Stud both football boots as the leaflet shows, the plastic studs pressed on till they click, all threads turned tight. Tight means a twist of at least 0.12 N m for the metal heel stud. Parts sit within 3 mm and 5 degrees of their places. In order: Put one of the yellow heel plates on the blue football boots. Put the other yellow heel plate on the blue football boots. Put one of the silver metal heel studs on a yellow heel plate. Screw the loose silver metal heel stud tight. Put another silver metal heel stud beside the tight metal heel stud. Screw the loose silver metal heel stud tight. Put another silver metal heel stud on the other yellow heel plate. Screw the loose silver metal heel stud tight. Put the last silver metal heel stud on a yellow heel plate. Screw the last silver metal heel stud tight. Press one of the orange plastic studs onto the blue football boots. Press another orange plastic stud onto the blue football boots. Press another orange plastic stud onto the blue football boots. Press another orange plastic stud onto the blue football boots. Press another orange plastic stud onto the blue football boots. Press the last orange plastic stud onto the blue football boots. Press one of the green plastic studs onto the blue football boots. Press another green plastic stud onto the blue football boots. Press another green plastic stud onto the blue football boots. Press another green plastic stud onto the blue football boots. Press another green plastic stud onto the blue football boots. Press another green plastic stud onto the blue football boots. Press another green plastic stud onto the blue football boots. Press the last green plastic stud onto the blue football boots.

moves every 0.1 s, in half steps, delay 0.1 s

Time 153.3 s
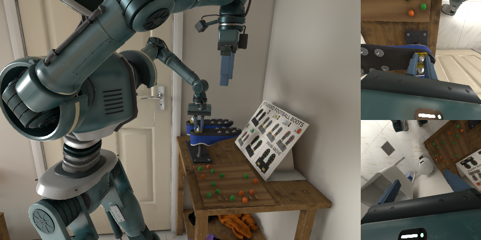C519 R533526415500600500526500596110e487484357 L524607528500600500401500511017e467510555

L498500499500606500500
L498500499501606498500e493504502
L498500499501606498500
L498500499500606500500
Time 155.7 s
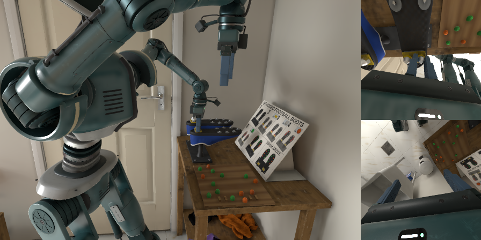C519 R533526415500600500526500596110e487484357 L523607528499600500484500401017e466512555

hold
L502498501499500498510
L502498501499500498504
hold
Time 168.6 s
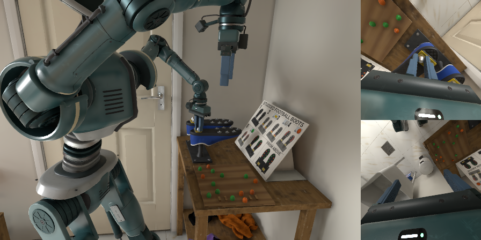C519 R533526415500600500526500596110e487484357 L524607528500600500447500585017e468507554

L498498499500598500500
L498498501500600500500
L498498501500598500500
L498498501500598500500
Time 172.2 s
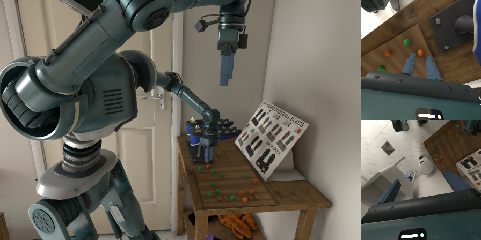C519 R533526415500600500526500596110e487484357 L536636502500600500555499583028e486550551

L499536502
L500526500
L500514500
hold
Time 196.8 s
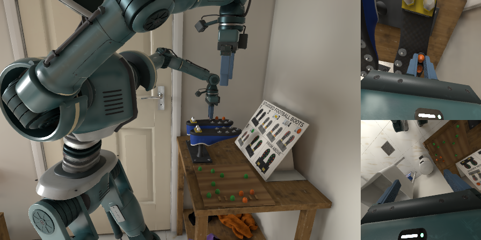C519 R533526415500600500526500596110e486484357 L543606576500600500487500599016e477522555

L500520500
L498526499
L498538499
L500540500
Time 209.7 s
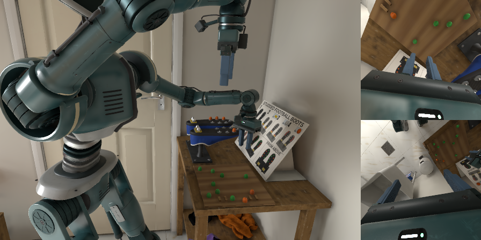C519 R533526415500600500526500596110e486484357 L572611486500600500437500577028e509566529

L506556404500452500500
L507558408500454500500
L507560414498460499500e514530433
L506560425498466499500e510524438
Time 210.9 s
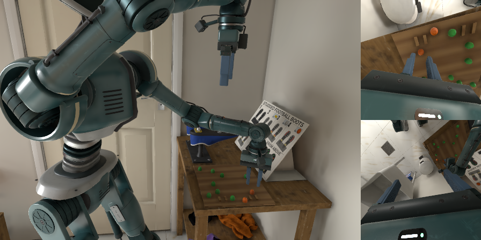C519 R533526415500600500526500596110e487484357 L574634454500600500406500535028e515580501

L500538500
L502534501
L500524500
L500514500
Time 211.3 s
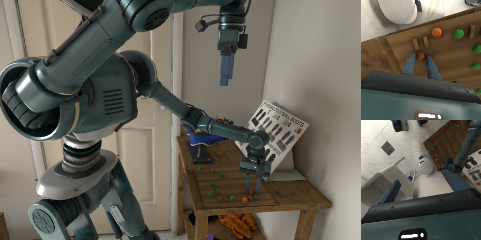C519 R533526415500600500526500596110e487484357 L574642454500600500406500535028e514582499

hold
L500502500
L500500500500500500472
hold
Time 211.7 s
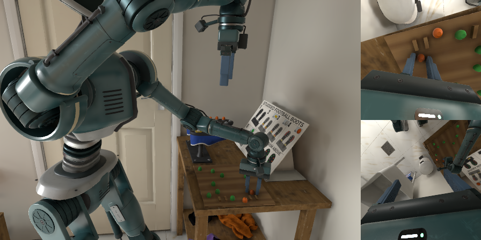C519 R533526415500600500526500596110e487484357 L574643454500600500406500535028e514582499

hold
hold
hold
hold
L499480504
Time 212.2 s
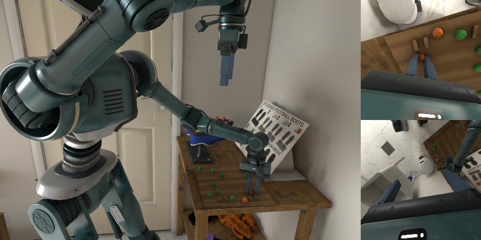C519 R533526415500600500526500596110e487484357 L574643454500600500406500535016e514582499

L497458512
L494442536500506500500
L488436561500512500500
L484434576500518500500
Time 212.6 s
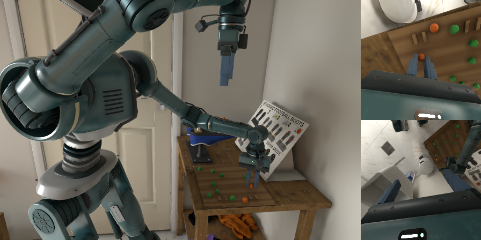C519 R533526415500600500526500596110e487484357 L574635457501600500407501537016e514580504

L481434584501526502500e485462579
L482434589501532502500
L483438591500536500500
L481442590500538500500
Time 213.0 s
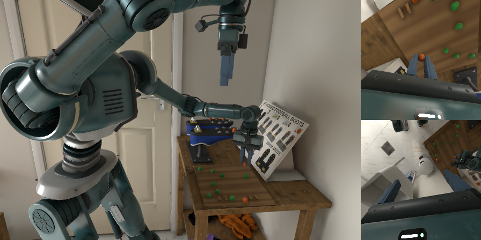C519 R533526415500600500526499596110e487484357 L570620476500600500415500553016e510573521

L481444592502538501500
L482446595502538501500
L482450597500538500500
L481452599500538500500
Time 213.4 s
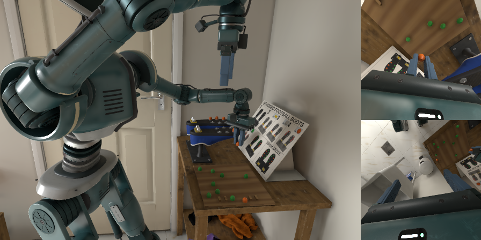C519 R533526415500600500526499596110e487484357 L566608496500600500435500576016e502562536

L479456598502538501500
L480466594502534501500
L483478587500528500500
L489496566500522500500
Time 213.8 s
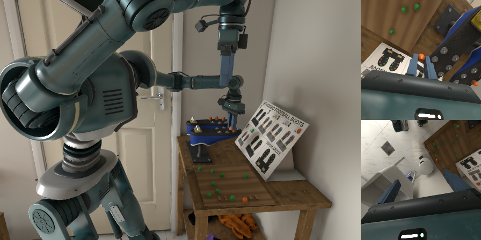C519 R533526415500600500526499596110e487484357 L561598518500600500458500591016e492549548

L494512542500514500500
L496512520502508501500
L500504506
L500500500500500500500
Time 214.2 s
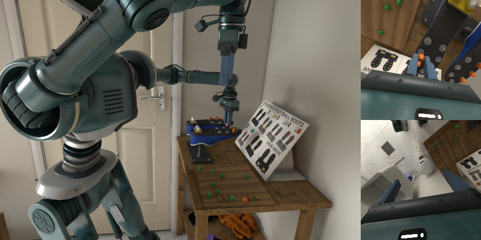C519 R533526415500600500526500596110e487484357 L559599528500600500469500595016e487543552

hold
hold
L502512499
L504524499
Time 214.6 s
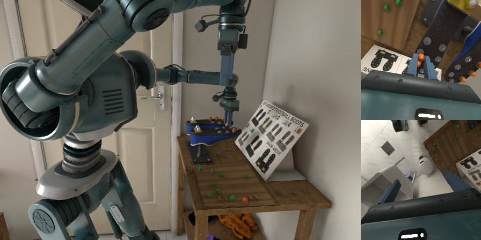C519 R533526415500600500526500596110e487484357 L559599528500600500469500595016e487543552

L502528501
L500524500
L500520500
L502516501
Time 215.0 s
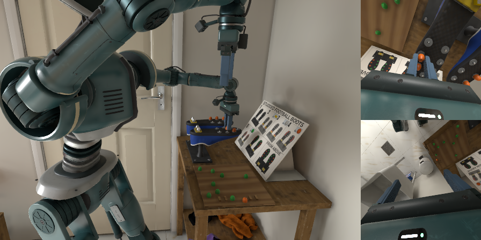C519 R533526415500600500526500596110e487484357 L559604528500600500469500595016e488545551

L502516501
L500520500
L500526500
L498536499
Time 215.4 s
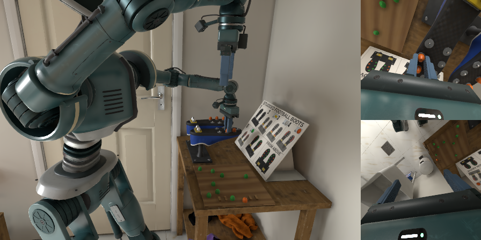C519 R533526415500600500526499596110e487484357 L560607528501600500469500595016e488546551

L499538502
hold
hold
hold
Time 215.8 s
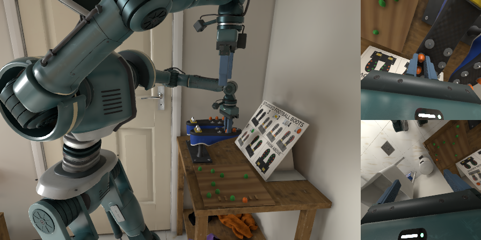C519 R532526414501600501526499596110e487484357 L560608528501600500469500595017e488546551

L498512499
L498496499
L498492499
hold
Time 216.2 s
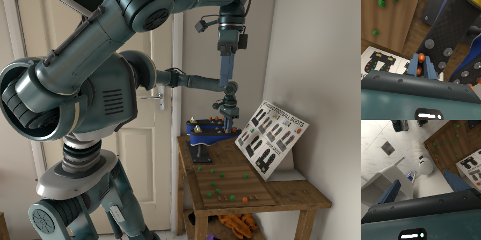C519 R533526415500600500526500596110e487484357 L560608528500600500469500595016e488546551

hold
hold
L498492499499500502512
hold
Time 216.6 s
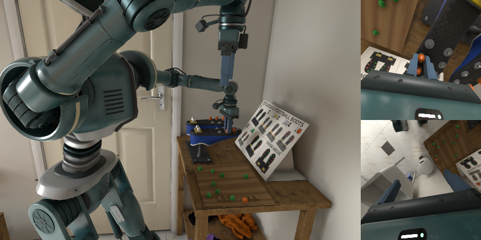C519 R533526415500600500526500596110e487484357 L560608528500600500469500595016e488546551

hold
hold
L500498500
L500480500
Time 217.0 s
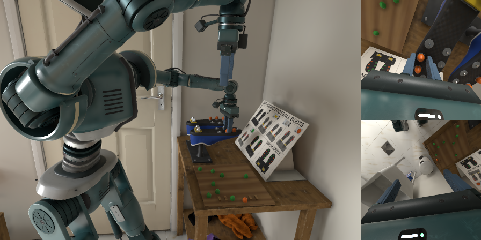C519 R533526415500600500526500596110e487484357 L559607528500600500469500595028e488546551

L500462494
L503462463
L504474430500502500500
L505494407500504500500
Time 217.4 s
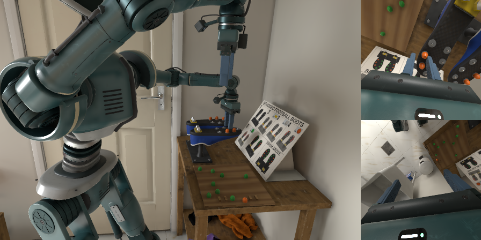C519 R533526415500600500526500596110e487484357 L560601525500600500469500595028e489546550

L503510399500504500500
L504522395500504500500e544546459
L506528397500506500500
L505532399500506500500
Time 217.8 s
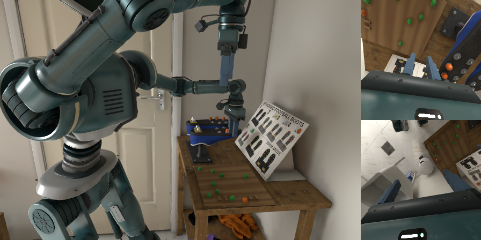C519 R533526415500600500526500596110e487484357 L561602500500600500473500596028e497556543

L505536399498506499500
L505540399498506499500
L504542401500506500500
L504546403500506500500
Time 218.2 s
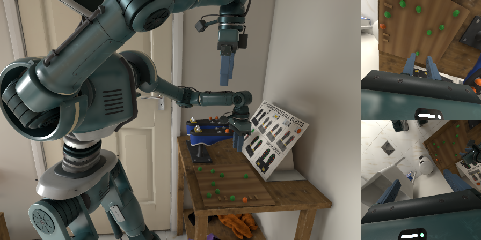C519 R533526415500600500526500596110e486484357 L562609481500600500477500597028e507566530

L505546406500506500500
L505550407500506500500
L505552407498506499500
L505554414498504499500
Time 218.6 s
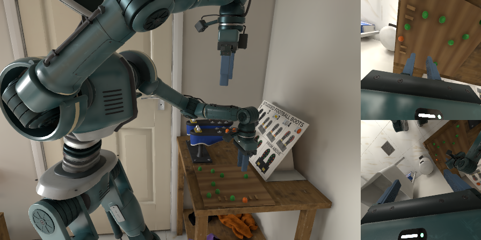C519 R533526415500600500526500596110e486484357 L563621457500600501482499598028e513574515

L504554424500504500500
L502548444
L502536465499502498500
L500520485
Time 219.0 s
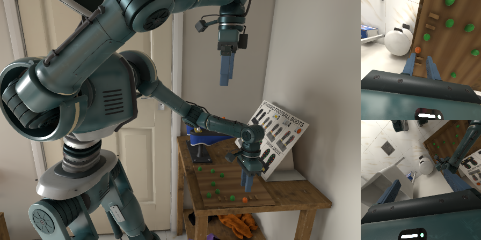C519 R533526415500600500526500596110e486484357 L564632442500600501484499599028e516579500

hold
L502500501500500500500
hold
L500500500
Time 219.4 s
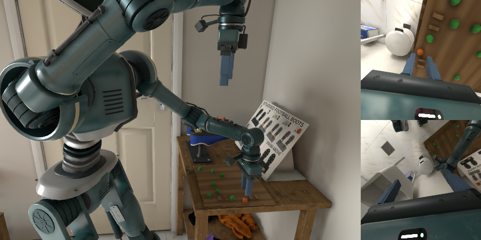C519 R533526415500600500526500596110e486484357 L564634441500600500485500599028e516580499

L500502500
L500516500
L501530498
L501536498
L500536500
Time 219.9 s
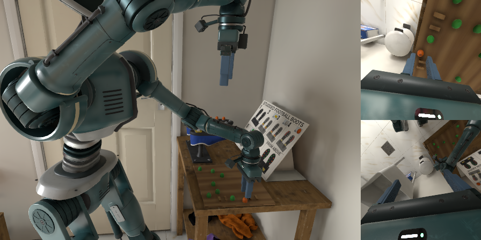C519 R533526415500600500526500596110e487484357 L565637441500600500485500599028e515581498

L500526500
L500514500
hold
hold
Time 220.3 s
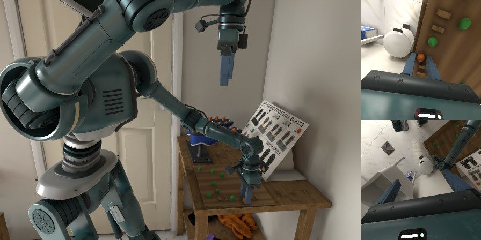C519 R533526415500600500526500596110e487484357 L565643441500600500485500599028e514583497

L500500500500500500472
hold
hold
hold
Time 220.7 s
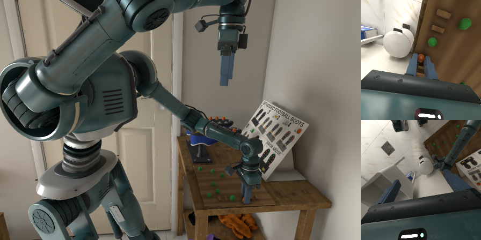C519 R533526415500600500526500596110e487484357 L565643441500600500485500599018e514583497

hold
hold
L499480504
L498460512
L495446538e503480545
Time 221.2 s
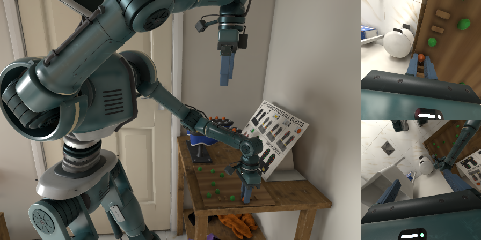C519 R533526415500600500526500596110e487484357 L564641441500600500485500599017e514582497

L489438564
L487438580
L484440587
L483442591
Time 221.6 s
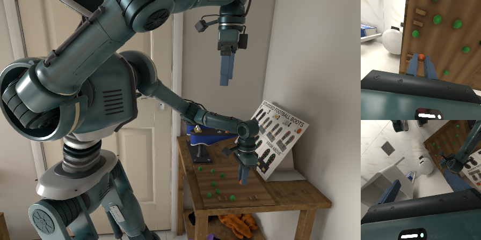C519 R533526415500600500526500596110e486484357 L562629453501600500485500599017e513578510

L483446593
L485446594500502500500
L486448596
L486452596
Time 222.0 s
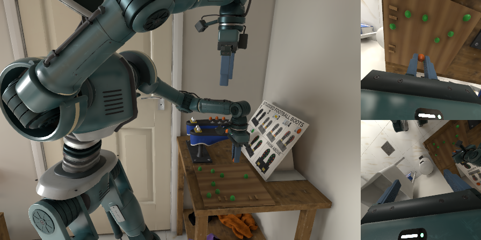C519 R533526415500600500526500596110e487484357 L559616474501600500485500599017e506570528

L484454597
L484456597
L484456597502502501500
L485460600
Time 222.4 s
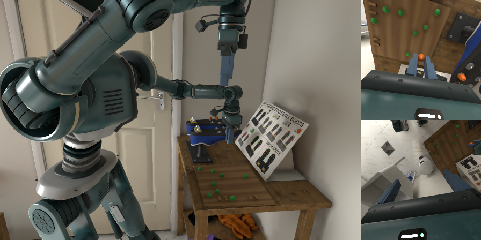C519 R533526415500600500526500596110e487484357 L555605496501600499485501599017e496557543

L484466602
L485474598
L486484588
L489498566
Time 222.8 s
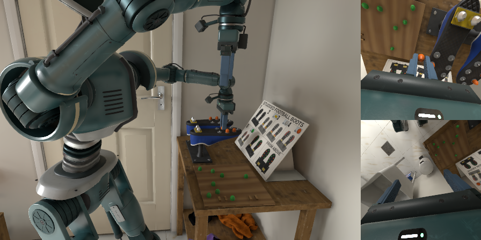C519 R533526415500600500526500596110e487484357 L551598518500600500486500599017e485538553

L494512542
L498512520
hold
hold
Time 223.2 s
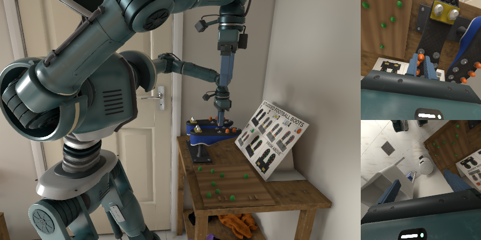C519 R533526415500600500526500596110e486484357 L550599528500600500486500599017e481528555

hold
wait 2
L501502498
hold
hold
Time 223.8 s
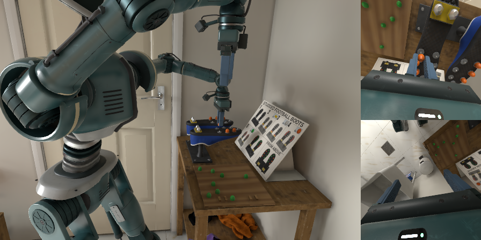C519 R533526415500600500526500596110e486484357 L550599528500600500486500599017e481529555

hold
L500512500
L502524501
L502528501
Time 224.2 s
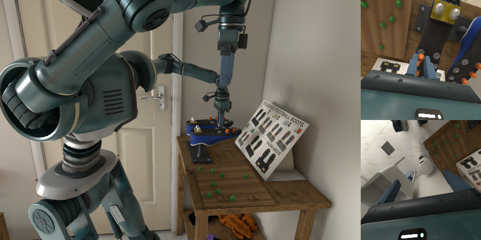C519 R533526415500600500526500596110e486484357 L550601528500600500486500599017e481529555

L500526500
L500520500
L500516500
L500516500
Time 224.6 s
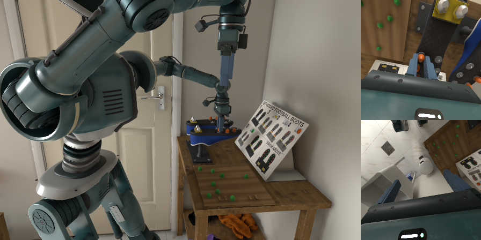C519 R533526415500600500526500596110e486484357 L550606528500600500486500599017e482532554

L500520500
L500528500
L500538500
L500540500
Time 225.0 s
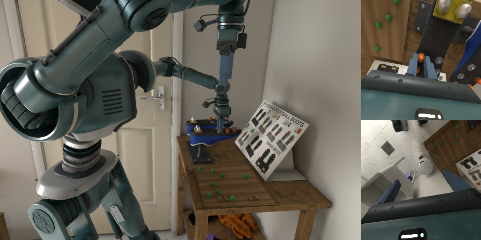C519 R532526414501600501526499596110e486484357 L550607528501600501486499599017e482533554

hold
hold
hold
L498514499
L498498499
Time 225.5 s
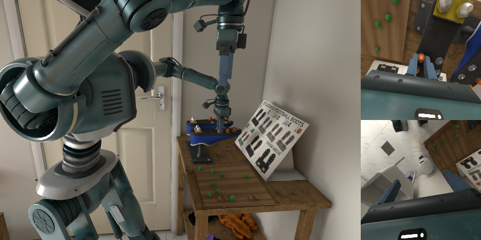C519 R532526414501600501526499596110e487484357 L550608528501600501486499599017e482534554

L498494499
hold
hold
hold
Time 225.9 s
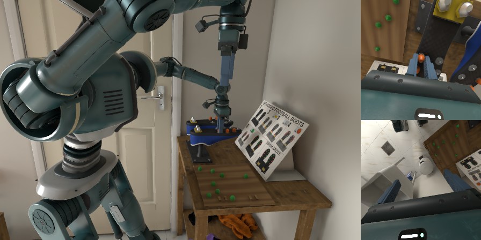C519 R533526415500600500526500596110e486484357 L550608528501600500486500599017e482533554

L498492499499500502511
hold
hold
hold
